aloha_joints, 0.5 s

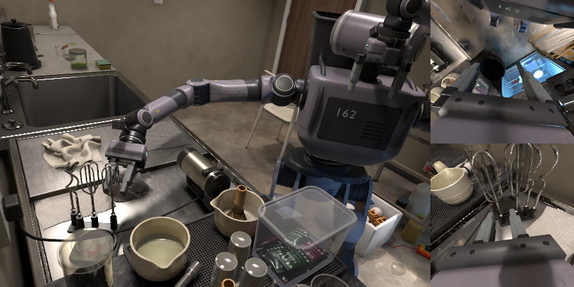R joints 48 79 -47 65 -62 34 -41, 566 -623 97, 88 8 -48, 9 -100 0, 32. L joints 152 0 -100 74 -27 99 -106, 277 -39 362, 0 0 -100, 0 100 0, 94. Torso joints 351. Camera 1123 -314 597, -86 -12 -49, -20 97 11
[2.660, -0.006, -1.746, 1.298, -0.479, 1.725, -1.846, 1.00, 0.836, 1.375, -0.816, 1.142, -1.085, 0.589, -0.723, 0.35, 0.351]

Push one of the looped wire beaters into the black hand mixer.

[2.659, -0.007, -1.746, 1.297, -0.479, 1.726, -1.847, 1.00, 0.872, 1.317, -0.823, 1.093, -1.138, 0.598, -0.716, 0.26, 0.351]
